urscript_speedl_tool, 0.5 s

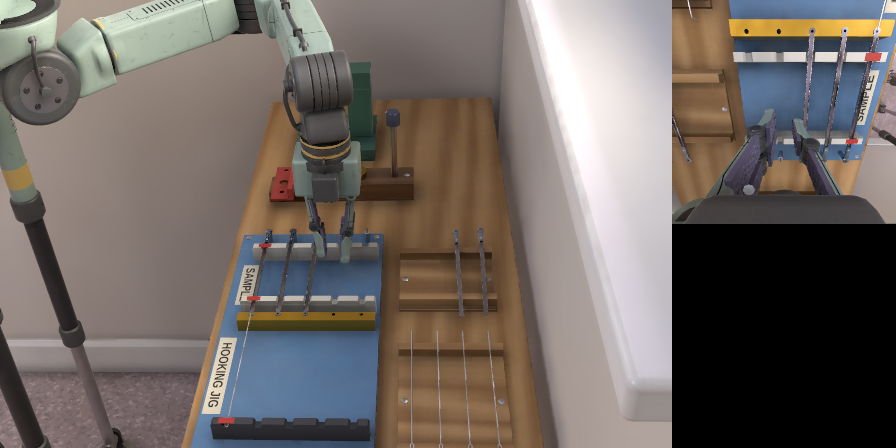R -49 732 965, 0 100 0, -100 0 7, 20. Camera 785, -4 59 81, 100 6 0

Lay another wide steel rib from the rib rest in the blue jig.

speedl(in_tool([-0.014, -0.225, -0.001, 0.00, 0.00, 0.00]), a=5)
rq_move(213)
